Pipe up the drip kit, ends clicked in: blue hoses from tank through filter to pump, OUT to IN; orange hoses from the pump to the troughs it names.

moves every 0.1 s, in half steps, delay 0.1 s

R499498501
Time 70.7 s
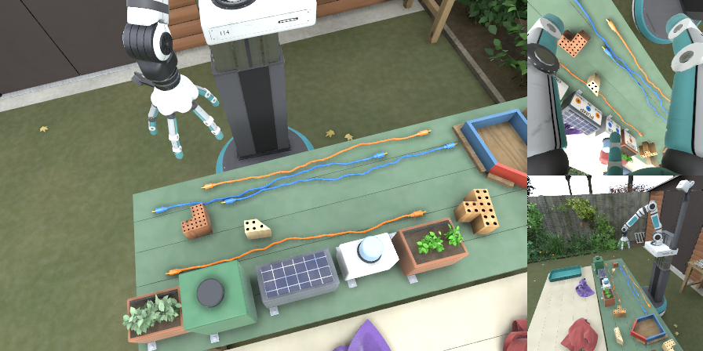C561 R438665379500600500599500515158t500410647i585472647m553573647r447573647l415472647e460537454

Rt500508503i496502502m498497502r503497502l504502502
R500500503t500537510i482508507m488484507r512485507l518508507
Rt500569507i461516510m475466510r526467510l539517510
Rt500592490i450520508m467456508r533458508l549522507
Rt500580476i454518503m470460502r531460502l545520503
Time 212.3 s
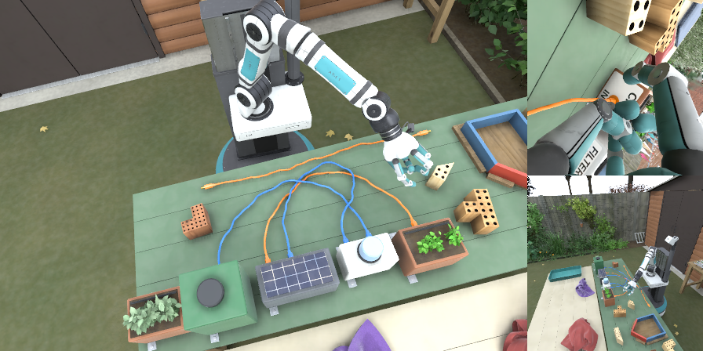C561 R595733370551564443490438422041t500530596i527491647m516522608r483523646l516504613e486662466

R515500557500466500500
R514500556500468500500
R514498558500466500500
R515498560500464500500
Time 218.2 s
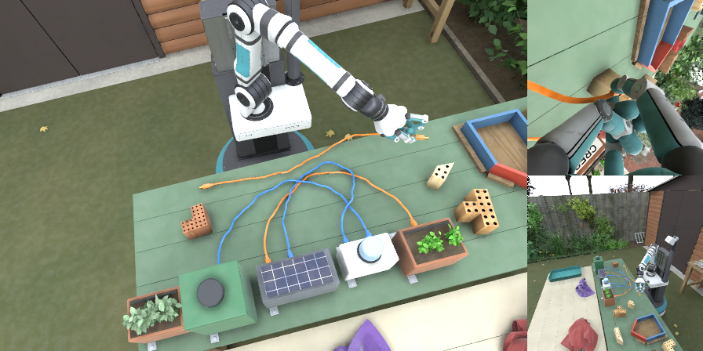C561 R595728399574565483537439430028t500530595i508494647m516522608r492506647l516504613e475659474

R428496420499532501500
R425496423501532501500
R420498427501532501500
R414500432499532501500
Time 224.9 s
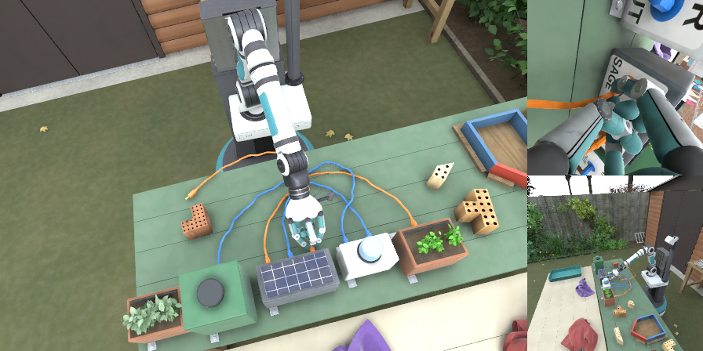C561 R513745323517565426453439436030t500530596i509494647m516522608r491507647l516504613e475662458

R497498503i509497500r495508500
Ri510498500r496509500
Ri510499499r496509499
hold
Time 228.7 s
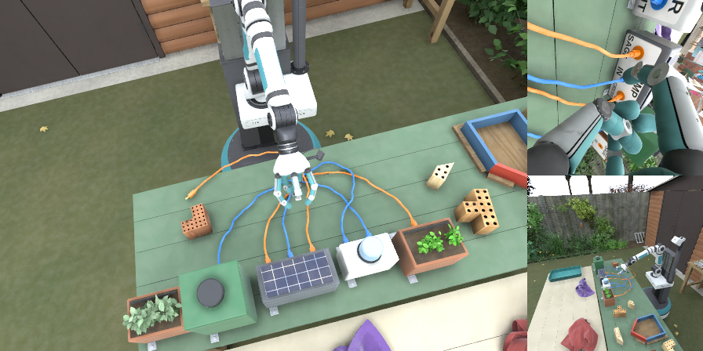C561 R502730352510565424448439441041t500530596i527491647m516522608r483522647l516504613e476659493

R404502532500528500500
R403504534500528500500
R404504532500528500500
R404504532501528501500
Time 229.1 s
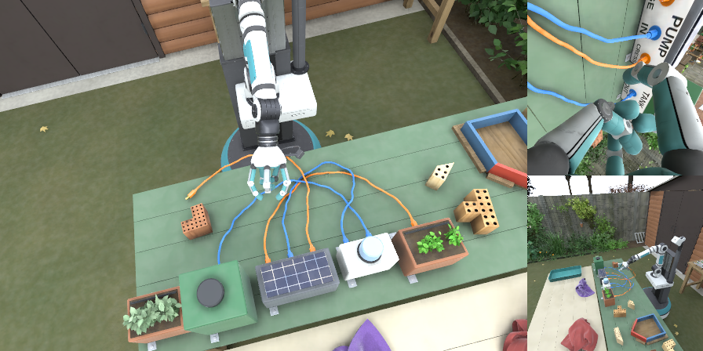C561 R479731360493565424435439454041t500530595i527491647m516522608r483522647l516504613e474659504

R404504532500528503500
R404504532500528503500
R404504532500530500500
R404504532500530500500
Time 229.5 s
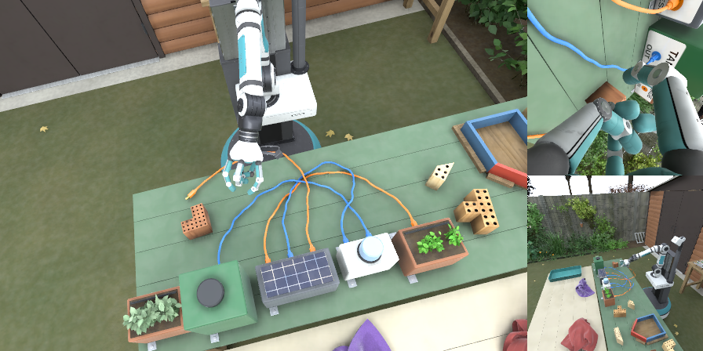C561 R458732367477565427427439469041t500530596i527491647m516522608r483522647l516504613e475660509

R403504531501528501500
R403506531501528501500
R404506532500528500500
R406508531500528500500
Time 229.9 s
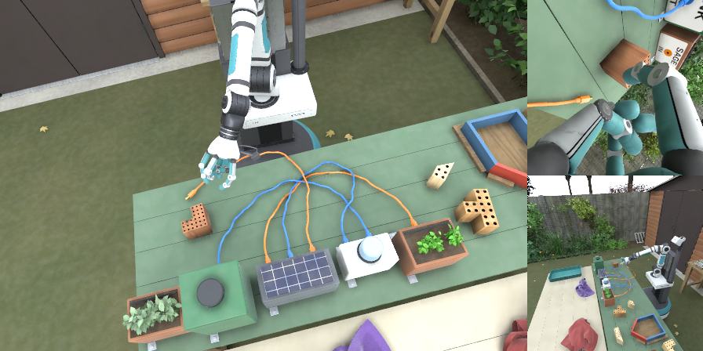C561 R439734373464565433423439482041t500530595i527491647m516522608r483522647l516504613e477660510

R410516530501528501500
R418530527501528501500
R446546518500522503500
R473550509500516503500
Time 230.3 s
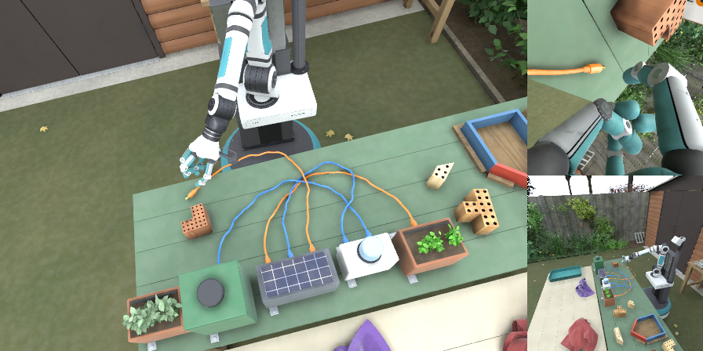C561 R419740380450565442421438499041t500530596i527491647m516522608r483522647l516504613e478660506

R491534503
R497510500500502500500
hold
hold
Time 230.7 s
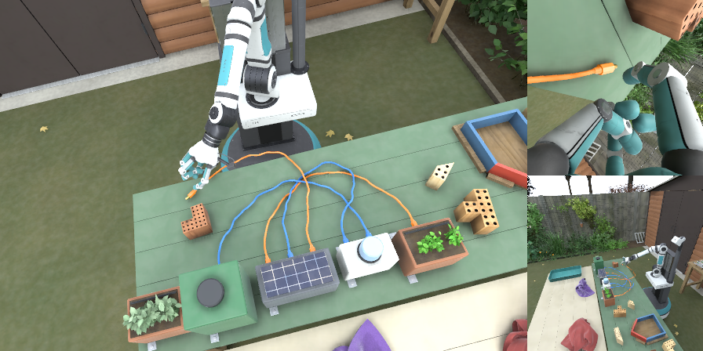C561 R418745381448565444422438502041t500530596i527491647m516522608r483522647l516504613e477659503

hold
hold
R500500500
R500502500
hold
R500500500
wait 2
R499528496
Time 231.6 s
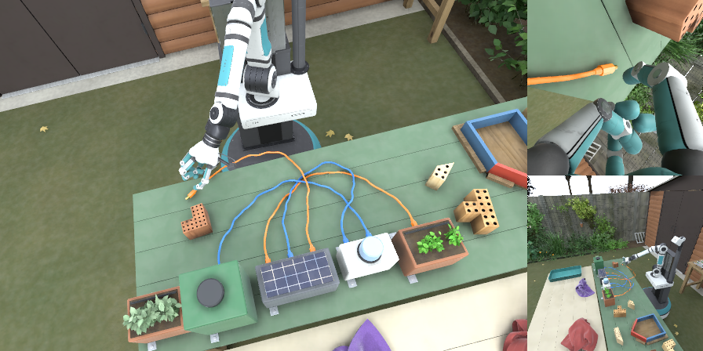C561 R418745381448565444422438502041t500530595i527491647m516522608r483522647l516504613e477659503

R500554492
R499552493
R499534499
R500520500
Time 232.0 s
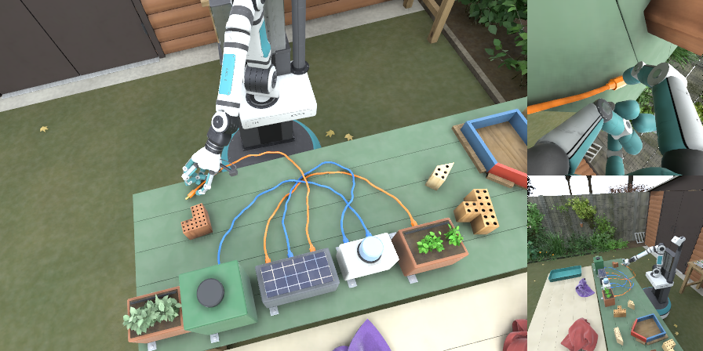C561 R418754379448565444422438502041t500530596i527491647m516522608r483522647l516504613e475659496

R500512500
R499506501
hold
hold
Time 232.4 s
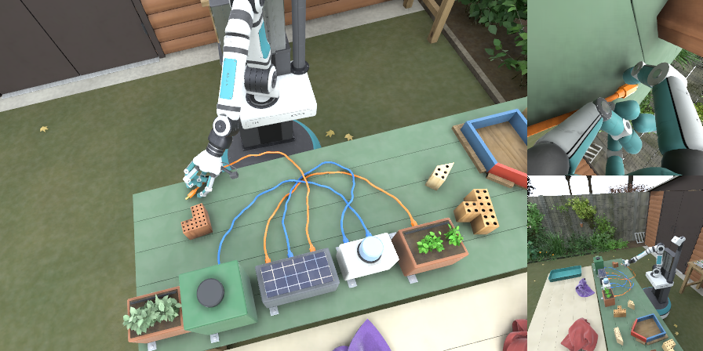C561 R418757379448565444422438502041t500530596i527491647m516522608r483522647l516504613e475659495

hold
Ri491503501r506493501
hold
Ri491503501r506493500
R500500500i491503500r506492500
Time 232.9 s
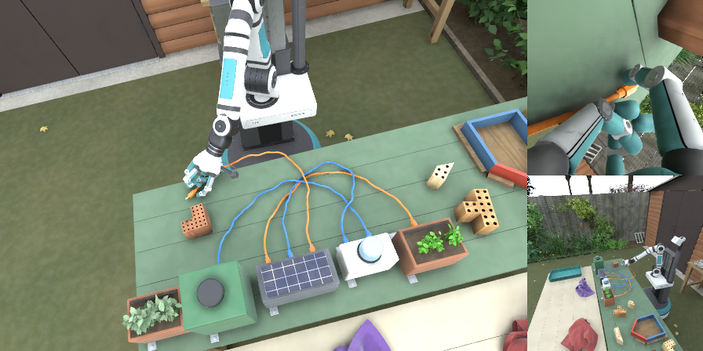C561 R418757379448564444422438502037t500530596i521494648m516522608r487519649l516504613e475659495

Ri490502499r505492499
Ri490501499r504491499
Ri488500497r504488497
Ri490499497
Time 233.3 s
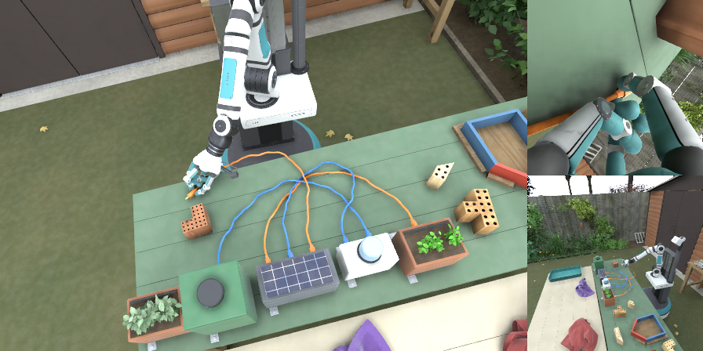C561 R418756379448564444422438502032t500530596i515497649m516522608r492513649l516504613e475659495

Ri492498498r502492498
hold
hold
hold
R499488499
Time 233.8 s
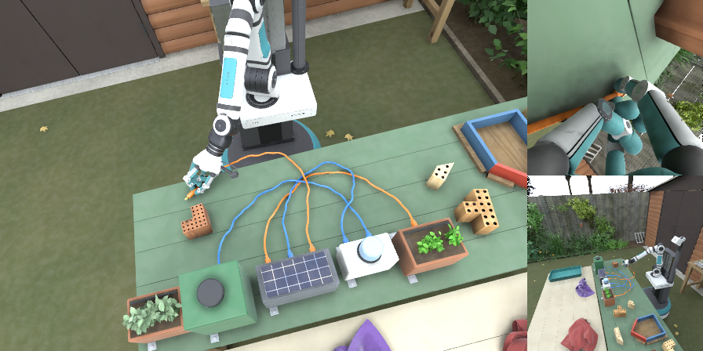C561 R418756379447564444422438502030t500530596i511497649m516522608r493510649l516504613e475659495

R497468497501498499500
R496450496501490499500r502497498
R496440493501484499500i495502498
R493440490500482500500i493502498r503499499
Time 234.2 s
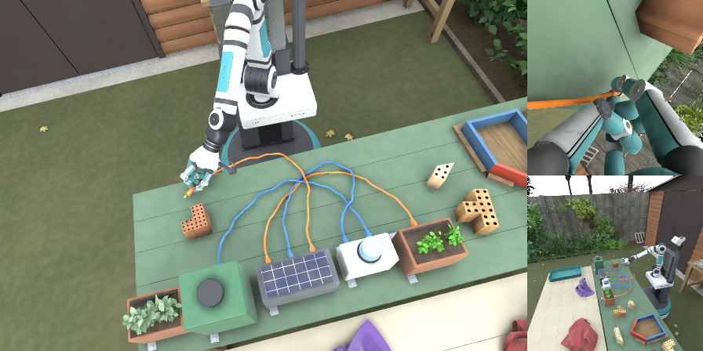C561 R418747378452565442421438496029t500530595i509493649m516522608r492507649l516504613e477659500

R492444483500482500500
R491448476501482499500i495502498
R490450471500482500500i496503498r504497498
R491468481500488500500
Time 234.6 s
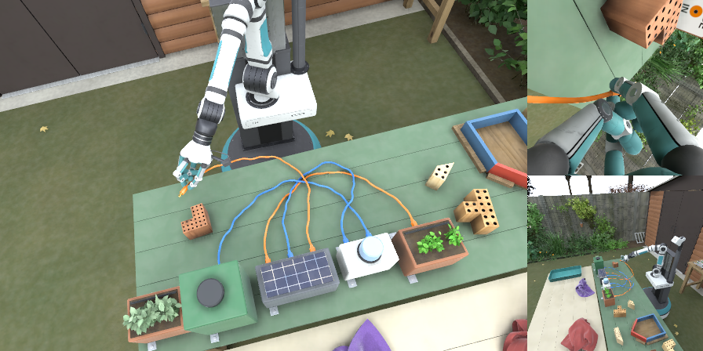C561 R416735373460565436422439486030t500530596i507493649m516522608r491508649l516504613e477659502

R497488494500494500500
hold
hold
hold
hold
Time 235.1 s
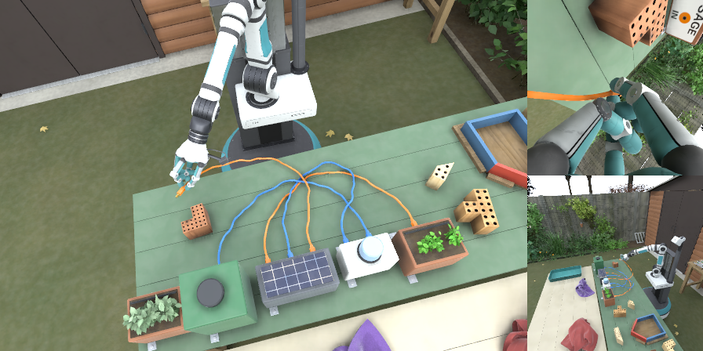C561 R416733372462565435423439484030t500530595i507493649m516522608r491507649l516504613e477659501

R490490471500490500500
R481482444500480500500
R474484431501478499500
R473490424500476500500
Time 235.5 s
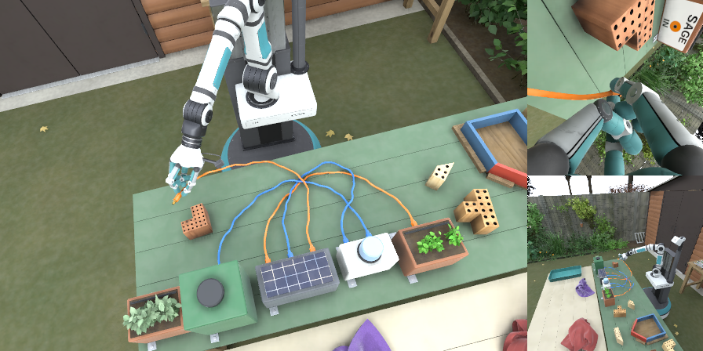C561 R413731364468566432424439476030t500530596i507493649m516522608r491507649l516504613e475659496

R471496417500472500500
R469498411500470500500
R468496407500468500500
R468496404500468500500
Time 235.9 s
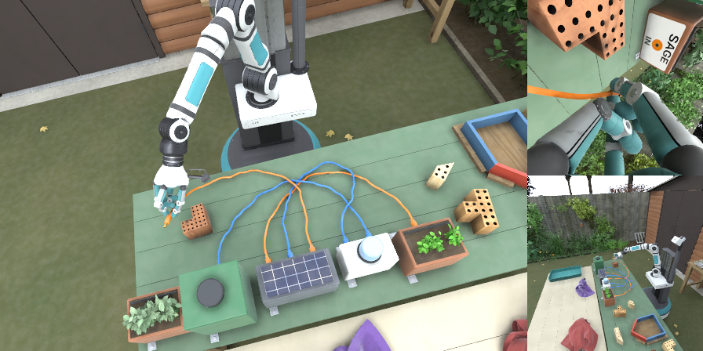C561 R406730342486567427432440458029t500530596i507493649m516522608r491507649l516504613e463662474

R468496404499468499500
R470500404499468499500
R472504406499468501500
R480516409499470501500
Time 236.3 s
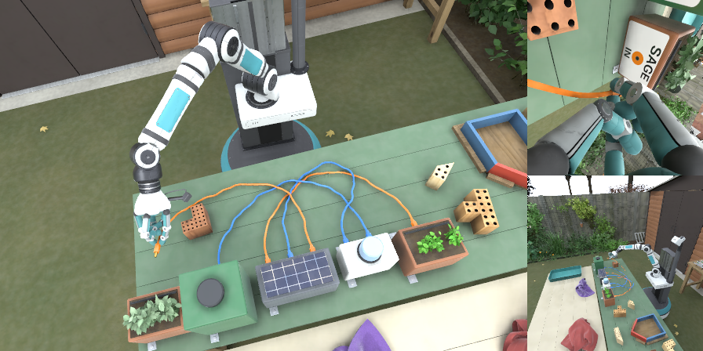C561 R401731323502567426442441444030t500530595i507493649m516522608r491507649l516504613e453670458

R488526418500472500500
R499530435500480500500
R506528453497488500500
R506514478
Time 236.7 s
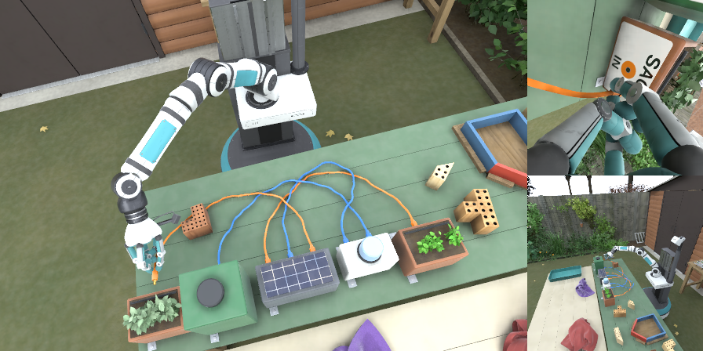C561 R399738305516568428453441434029t500530596i507493649m516522608r491507649l516504613e441689438

R503502494499498501500
R501494501499500501500
hold
R500498503500500500500
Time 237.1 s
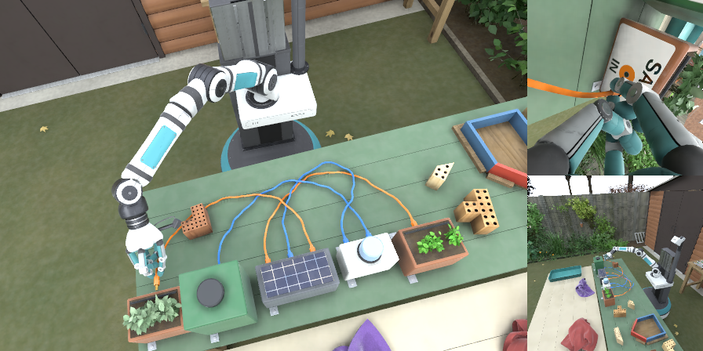C561 R399739304516567428454440434029t500530595i507493649m516522608r491507649l516504613e441690437

R501500501507500502500
R501502501514500503500
R503504500518500505500
R503506500518500505500
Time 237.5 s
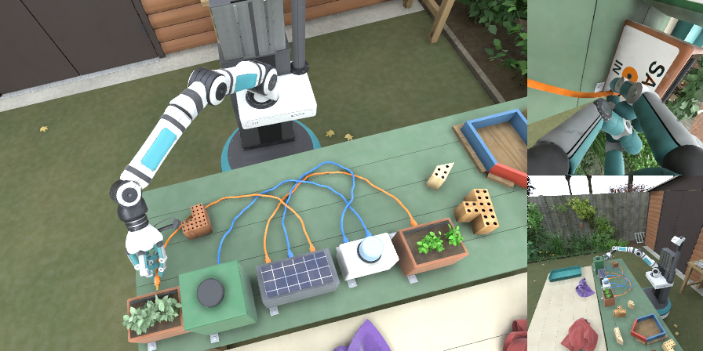C561 R399740304515574434455446429029t500530596i507493649m516522608r491507649l516504613e440694434

R503510497511500503500
R504516493
R503514492
R502506493
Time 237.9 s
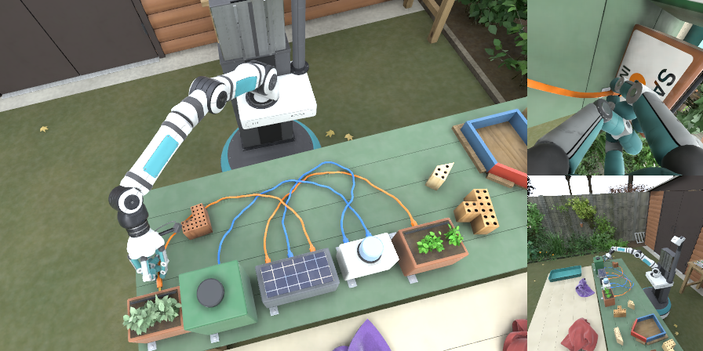C561 R400743303514577438456449426029t500530595i507493649m516522608r491507649l516504613e440697432

R503502494
R504498493
R503496492
R503496492
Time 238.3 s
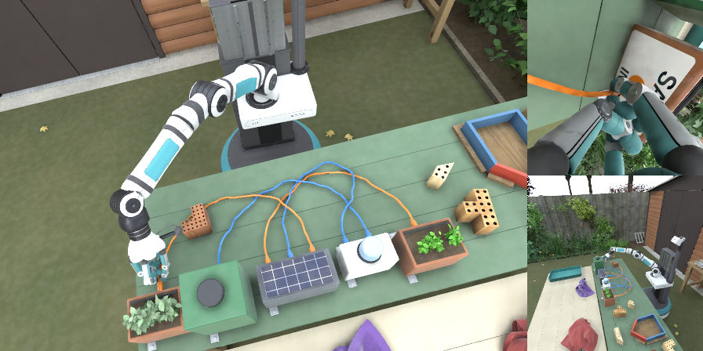C561 R400744301514577438456449426028t500530596i506495648m516522608r493506648l516504613e440700429

R503498494
hold
hold
hold
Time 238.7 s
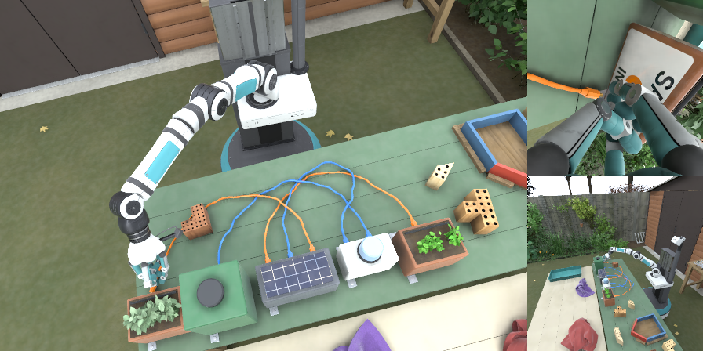C561 R401744300514577438456449426027t500530595i505495648m516522608r494505648l516504613e439702429

hold
R503496503
hold
R503496503
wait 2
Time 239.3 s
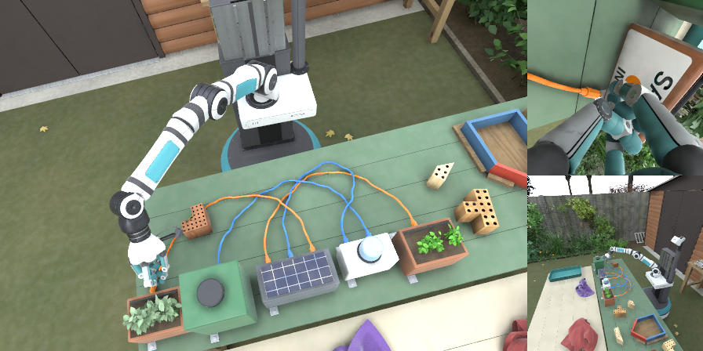C561 R401744300514577438456449426027t500530596i505495648m516522608r494505648l516504613e440701429

Ri510500502r496509501
hold
Ri510499502r495508501
Ri509498501r495508500
Ri509497500r494508500
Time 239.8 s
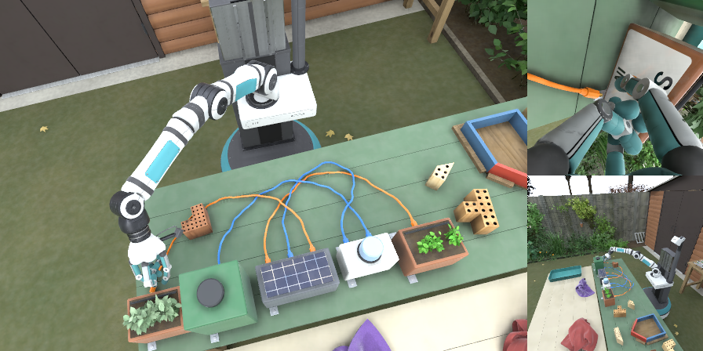C561 R401744300514577438456449426033t500530595i514495649m516522608r490513648l516504613e440701429

Ri509497500r494508500
Ri509497500r495507499
Ri509497499
hold
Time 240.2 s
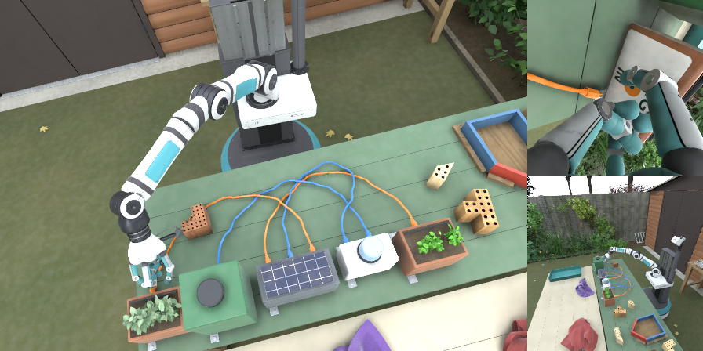C561 R401744300514577438456449426040t500530596i523492649m516522608r484521648l516504613e440701429

Ri503500498
hold
hold
R497496511494512500500i500500499
R492494518490524501500
